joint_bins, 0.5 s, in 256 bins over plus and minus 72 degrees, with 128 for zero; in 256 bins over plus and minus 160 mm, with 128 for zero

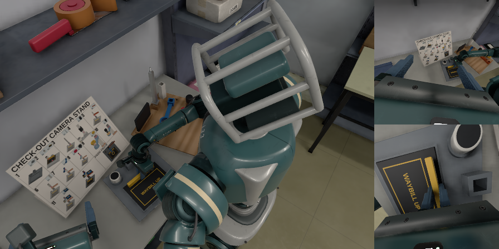R joints 52 -2 -82 75 -128 78 -9, 391 122 37, 2 17 -98, 99 -10 0, 13. L joints 121 127 -55 122 -50 91 -20, 209 432 538, 80 -34 -50, -46 -88 -14, 110. Torso joints 483. Base. Camera -97 400 1039, 39 -49 -78, -79 -62 -1

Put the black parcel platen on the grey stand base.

128 128 128 127 128 128 129 87 128 128 128 128 128 128 128 255 128 128 128 128
